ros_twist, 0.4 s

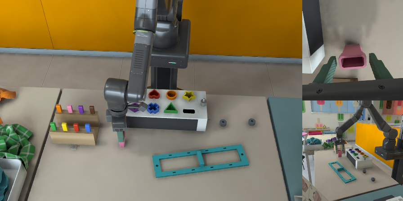R 619 -104 77, 0 0 -100, 99 17 0, 63. Base. Camera 1396 104 1125, -67 -8 -74, -11 99 0

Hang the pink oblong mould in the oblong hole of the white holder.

twist: {linear: {x: 0.000, y: -0.001, z: 0.009}, angular: {x: 0.00, y: 0.00, z: 0.00}}
gripper: {position: 0.047}
cmd_vel: {linear: {x: 0.000, y: 0.000}, angular: {z: 0.000}}
